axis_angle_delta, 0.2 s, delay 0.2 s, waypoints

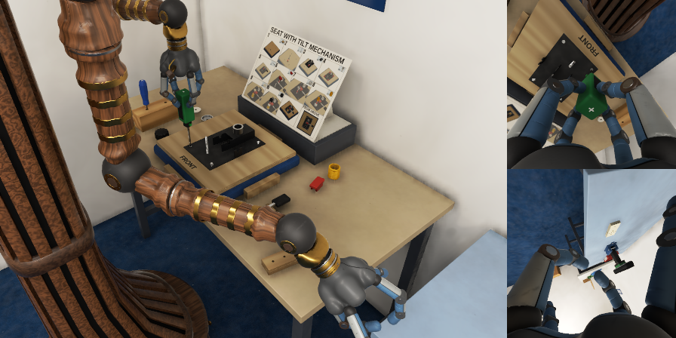R 363 -772 942, 35 -66 -67, 49 -48 73, 21, tips 0 -20 163, 146 0 158, 0 20 163, -143 0 161. L 426 130 1057, 0 -1 -100, -100 -2 0, 35, tips 0 27 178, 27 0 178, -1 -28 178, -28 1 178. Base. Camera -158 -1012 1772, 47 62 -62, 79 -61 -2

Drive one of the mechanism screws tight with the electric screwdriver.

right position: 0.0 0.0 -0.1; rotation: 0.51 0.07 0.86 0.9; gripper: 2.2; thumb: 0.0 -0.1 0.0; index: 0.0 0.0 0.0; middle: 0.0 0.0 0.0; ring: -0.4 0.0 -0.4
left position: 0.0 0.0 -0.1; rotation: -0.61 -0.77 -0.18 0.5; gripper: 2.1; thumb: 0.0 -2.5 -1.5; index: -3.5 0.0 -2.2; middle: 0.0 3.6 -2.2; ring: 3.6 -0.1 -2.3
base: 0.0 0.0 0.0
